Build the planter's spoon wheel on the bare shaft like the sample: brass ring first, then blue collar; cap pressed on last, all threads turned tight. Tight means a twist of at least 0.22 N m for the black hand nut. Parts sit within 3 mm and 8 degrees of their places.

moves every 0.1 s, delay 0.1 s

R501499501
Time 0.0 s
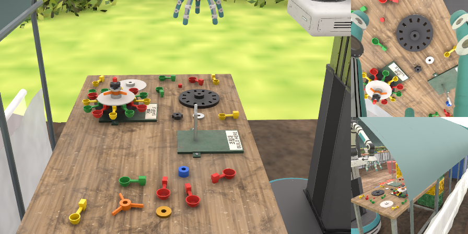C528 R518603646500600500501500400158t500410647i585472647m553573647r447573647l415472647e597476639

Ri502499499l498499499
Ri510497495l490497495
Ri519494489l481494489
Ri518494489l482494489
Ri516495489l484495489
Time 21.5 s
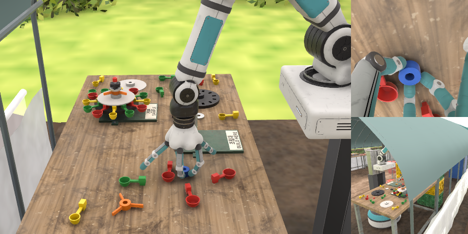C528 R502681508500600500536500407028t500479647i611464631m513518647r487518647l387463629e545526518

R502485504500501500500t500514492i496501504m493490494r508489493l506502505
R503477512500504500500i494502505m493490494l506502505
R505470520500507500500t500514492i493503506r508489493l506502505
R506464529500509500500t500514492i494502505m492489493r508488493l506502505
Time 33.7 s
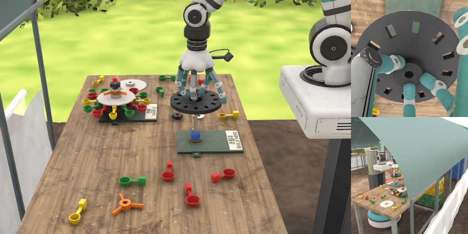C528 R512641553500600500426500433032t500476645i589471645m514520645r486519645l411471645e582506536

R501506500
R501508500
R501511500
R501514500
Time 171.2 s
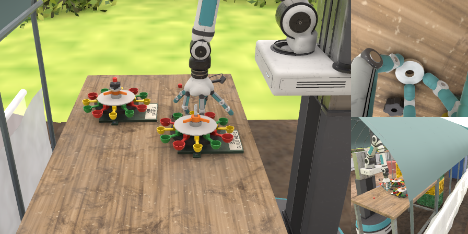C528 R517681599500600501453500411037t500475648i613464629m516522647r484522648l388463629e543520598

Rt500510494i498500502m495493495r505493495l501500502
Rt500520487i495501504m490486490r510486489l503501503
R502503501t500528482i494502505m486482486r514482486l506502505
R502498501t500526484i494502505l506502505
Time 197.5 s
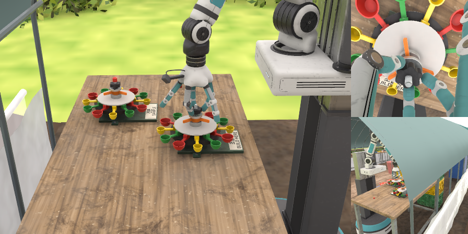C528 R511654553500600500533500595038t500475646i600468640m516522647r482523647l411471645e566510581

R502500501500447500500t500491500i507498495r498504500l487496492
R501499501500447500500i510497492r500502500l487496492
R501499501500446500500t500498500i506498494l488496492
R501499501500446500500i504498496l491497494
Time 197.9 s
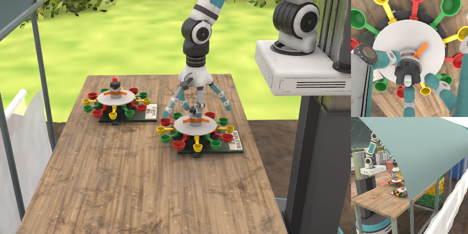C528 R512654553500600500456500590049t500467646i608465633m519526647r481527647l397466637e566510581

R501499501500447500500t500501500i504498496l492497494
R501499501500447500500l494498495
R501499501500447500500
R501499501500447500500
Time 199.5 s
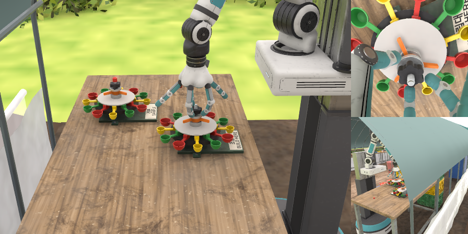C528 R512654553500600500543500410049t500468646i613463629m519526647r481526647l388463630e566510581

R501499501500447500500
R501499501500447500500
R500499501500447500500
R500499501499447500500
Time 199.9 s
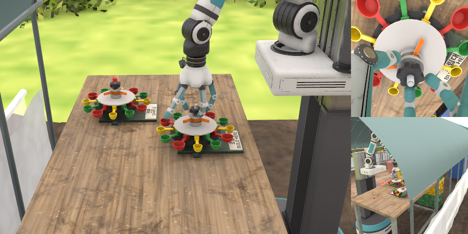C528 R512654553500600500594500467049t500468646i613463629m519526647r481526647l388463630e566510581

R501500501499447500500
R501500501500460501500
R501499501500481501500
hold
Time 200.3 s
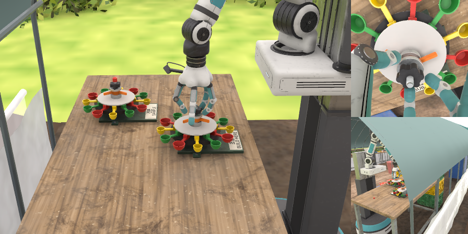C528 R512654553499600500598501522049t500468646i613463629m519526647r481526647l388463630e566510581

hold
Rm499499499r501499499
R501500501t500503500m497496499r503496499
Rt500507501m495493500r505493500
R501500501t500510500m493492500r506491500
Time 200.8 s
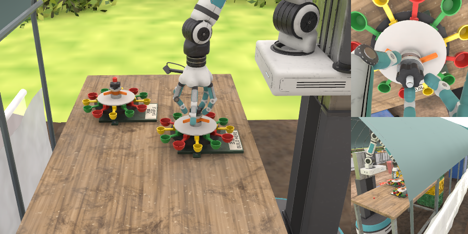C528 R512654553499600500598501521041t500470647i613463629m517523647r483523647l388463630e566510581

R501500501500504500500m497496500r503496500
R500499501500522500500t500505499m500500499r500499499
R500499501500541500500t500505497i499501501m497495497r503495497
R500500501500551500500t500511494i495502505m493491495r506489494l503501503
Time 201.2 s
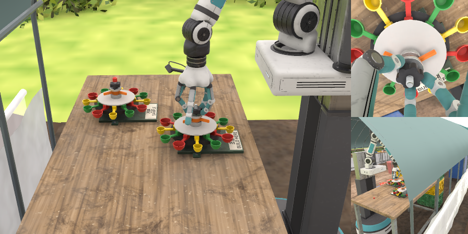C528 R512654553500600500600500491034t500476647i612463629m515520647r486522647l388463630e566510581

R501500501500553500500t500515492i494502505m491487493r508484492l506502506
R500499501500554500500t500514493i494502505r507485493l507502506
R500499500500554500500i494502505m492489494l507502506
R500499500500553501500i494502505m492490494r505486493l506502505
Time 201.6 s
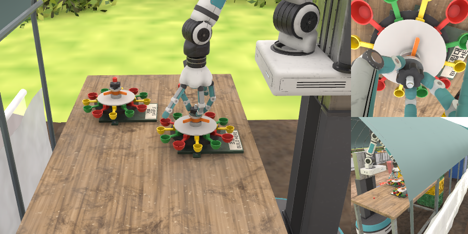C528 R512654553500600500564500423031t500477646i606466635m514518646r488521646l394465635e566510581

R500499501500553501500i494502504l506502505
R499499501500553500500i494502504r504486494
R499499500499553500500i494502504
R499499500500554501500i493502504r504485494
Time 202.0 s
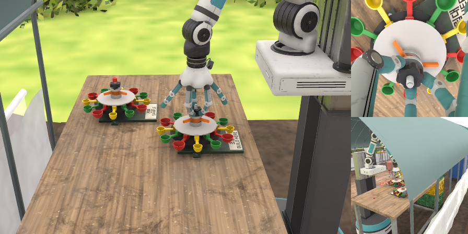C528 R512654553500600501492501400031t500476646i599468640m514518646r488521646l400467640e566510581

R499499501500554501500
R499499501500553500500
R498499501499553500500i496501502m491492495
R498499501499553500500
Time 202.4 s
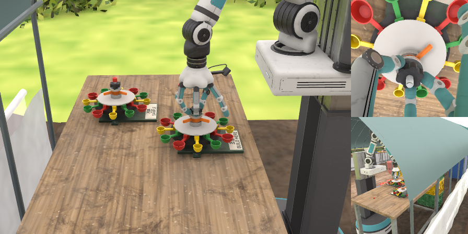C528 R512654553501600501424501435030t500476647i593470643m514517646r488520646l400467640e566510581

R499499501500554501500
R499499501500554501500i497501501r503486494
R499499501500553500500
R499499502500553500500
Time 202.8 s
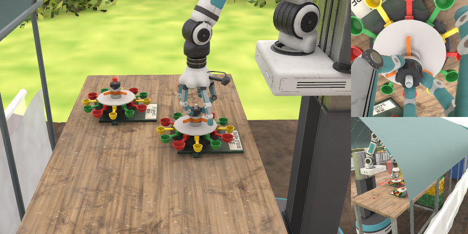C528 R512654553501600500400501508030t500475647i589471645m513517646r486519647l400467640e566510581

R499499502500554500500t500516492m494492495
R499499502500554501500
R500499502500553501500
R500499502500553501500
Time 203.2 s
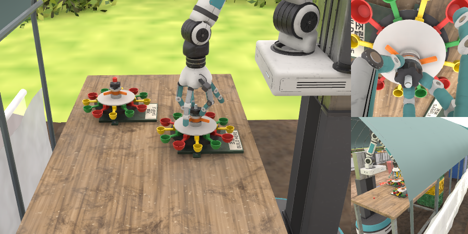C528 R512654553501600500435500576030t500475647i589471645m512517646r486519647l400467640e566510581

R500499502500554500500
R500499502500554500500m496493496r505487493
R500499502500553500500
R501499501500553501500
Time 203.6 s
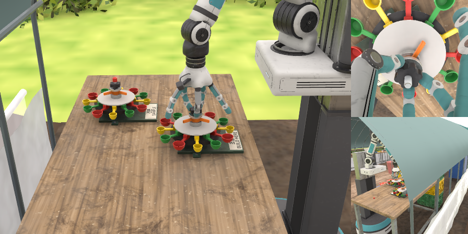C528 R512655553501600500508500600030t500475647i589471645m511518646r485519647l400467640e566510581

R501499501500553501500
R500499501500553500500
R500499501500540500500m497491496
R500499501500519500500
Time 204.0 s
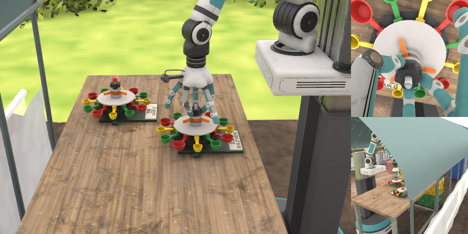C528 R512655553500600499571500570031t500476646i589471645m511518646r485519647l400467640e566510581

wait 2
R500498501t500511494m498493497r504489495
Rt500503499m500498500r501497499
Rt500499500m500501500r500501500
R500498500500497500500
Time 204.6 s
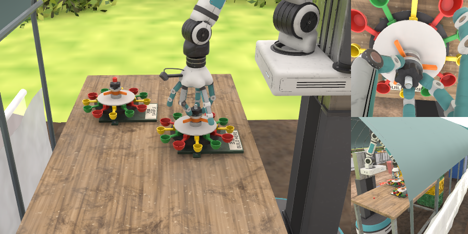C528 R512654553500600500574500568033t500475647i589471645m512519647r484521647l400467640e566510581

R501498500500479500500m501500499r500500499
R501499501500458500500t500499499m501500499r499500499
R501499501500448500500t500496500m503501500r498502500
R501499501500447500500t500493500i509497495m507504500r496505500l495499496
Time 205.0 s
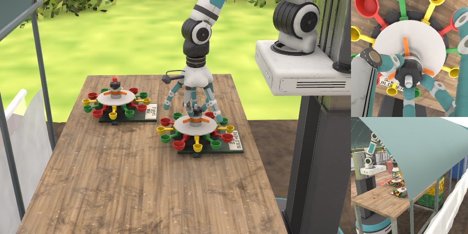C528 R512654553500600500532500595037t500473646i589471645m513522646r483521647l400467640e566510581

R501499501500447500500i516495491m508505500r497506500l493498495
R501500501500447500500t500497500i516495491m505504500r498504500l492498494
R501500501499447500500i512496492m502502500r500502500l492497493
R501499501499446500500i509497492r501500500l494498494
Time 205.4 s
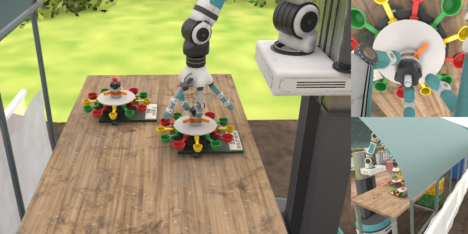C528 R512654553500600500456500590050t500467647i606465635m519527647r480526647l392465634e566510581

R501499501500446500500i505499496
R501499501500447500500i503499498
R500499501500447500500
R500499501500447500500i504499496
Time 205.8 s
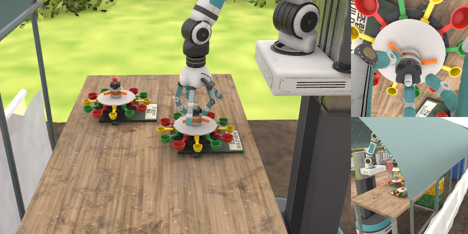C528 R512654553500600500406500533049t500467647i609465633m519526646r481526647l392465634e566510581

R501500501500447500500i504499496
R501500501500447500500l496499497
R501499501500446500500
R501499501500446500500
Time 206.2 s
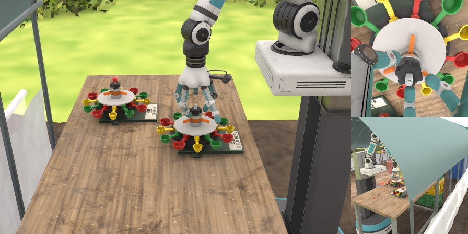C528 R512654553500600500410501456049t500467647i613464629m519526646r481526647l390464632e566510581

R501499501500447500500l497499497
R501499501500447500500
R501499501500447500500
R501499501500447500500
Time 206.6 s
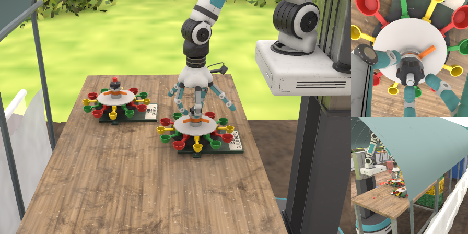C528 R512654553500600501467501406049t500467647i613464629m519526646r481526647l387464629e566510581

R501499501500447500500
R501499501500447500500
R501499501500447500500
R500499501500446500500
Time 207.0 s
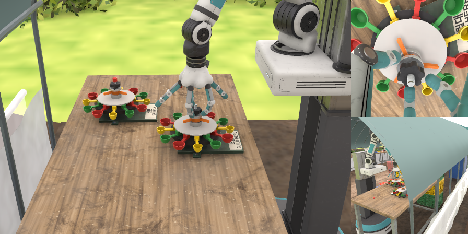C528 R512654553500600501543501410049t500467647i613464629m519526646r481526647l387464629e566510581

R500499501500446500500
R501500501499447500500
R501500501499447500500
R501499501500447500500
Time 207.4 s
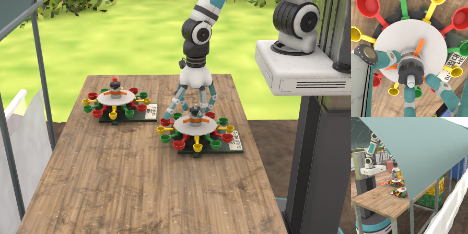C528 R512654553500600500594500467049t500467647i613464629m519526646r481526647l387464629e566510581

R501499501500447500500
R501499501500460500500
R501499501500481501500
hold
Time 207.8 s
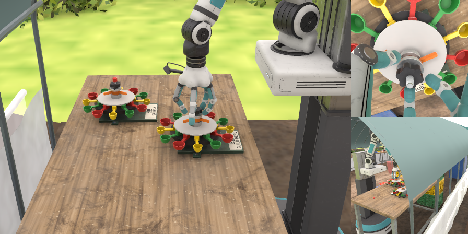C528 R512654553500600500598500522049t500467647i613464629m519526646r481526647l387464629e566510581

hold
hold
R500500501t500504500m498497500r502497500
Rt500507500m496494500r504494500
R501500501t500510500m494492500r506491500
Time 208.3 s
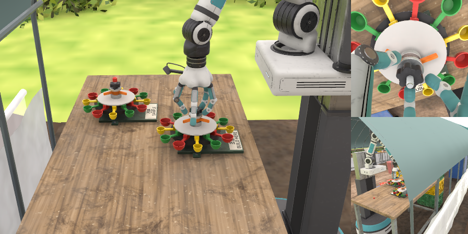C528 R512654553499600500598501522043t500471647i613464629m518524647r483524647l387464629e566510581

R501500501500504500500t500508500r503496500
R501499501499522500500t500502498i499500501m498498498r502498498l501500501
R500499501499541500500t500505496i496501504m496496496r504494495l505501504
R500500501500551500500t500510493i494502505m492492493r507490493l506502505
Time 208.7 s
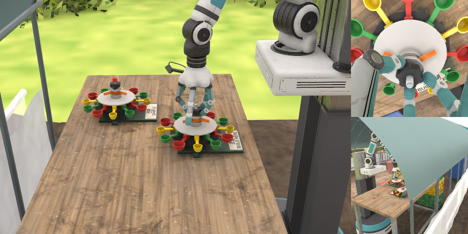C528 R512654553500600500600500491035t500476645i612464630m517521646r485521646l388464630e566510581

R500500501500553500500i494502505m491491494l506502505
R500499501500554500500t500511495i494502505m490490494r507492496l506502505
R501498501500554500500i494502505r506494497l506502505
R500498500500553500500i494502505l506502504
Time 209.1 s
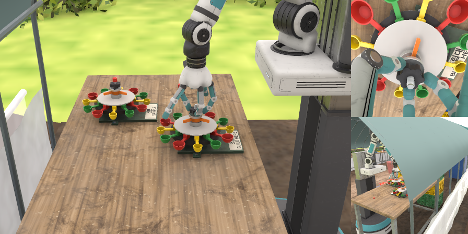C528 R512655553500600500564500423032t500478645i605466636m517521646r486518645l396466636e566510581

R500499500500553500500i494502504m489490494l506502504
R500499500500554500500i494502504r506495497l506502504
R500499500500554500500i495502503l507502504
R500499500500553501500i494502503l507502504
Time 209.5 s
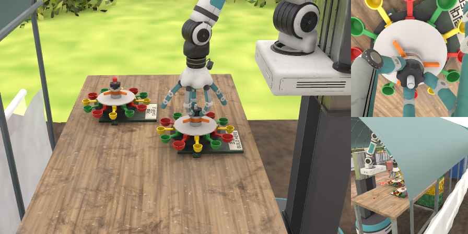C528 R512655553500600501491501400032t500478645i598469641m517521646r486518645l403469641e566510581

R500499500500553501500
R499499500500553500500i495501502l505502502
R499499500499554500500i495501502r507497497
R499499500499554501500
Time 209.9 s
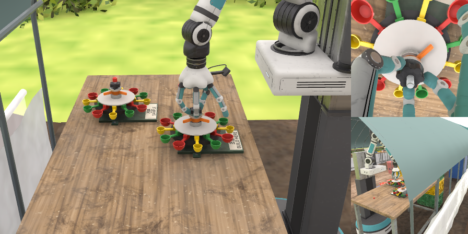C528 R512655553501600501424501435032t500477645i591470644m517520646r486517645l410471644e565510581

R499499501500553501500
R499499500500553500500
R498499500500554500500
R498499501500554501500
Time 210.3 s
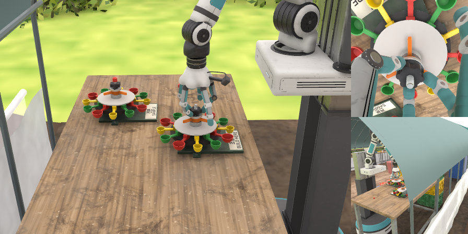C528 R512655553501600501400501508032t500477645i589471645m517520646r486517645l411471645e565510580

R498499501500553501500
R498499501499553501500t501512494r507498498
R498499501499554501500
R498499501500554501500
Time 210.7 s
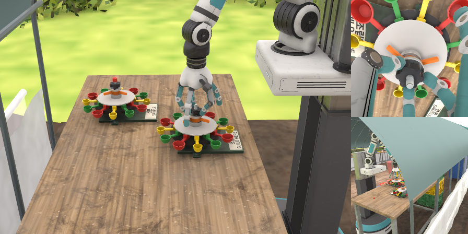C528 R512655553501600500435501576032t500477645i589471645m517520646r486518645l411471645e566510581

R498499502500553500500
R498499502500553500500
R499499502500553501500
R499499502500553501500t501512494m489491494r509498497
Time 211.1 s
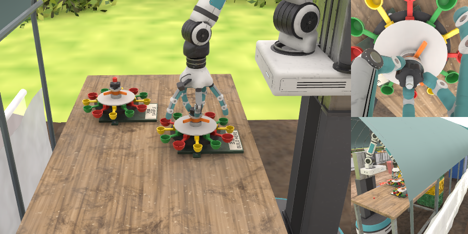C528 R512655553500600500508500600032t500477645i589471645m516520646r485518646l411471645e566510581

R499499502500554500500
R499499502500554500500
R500499502500540500500
R500499502500518500500
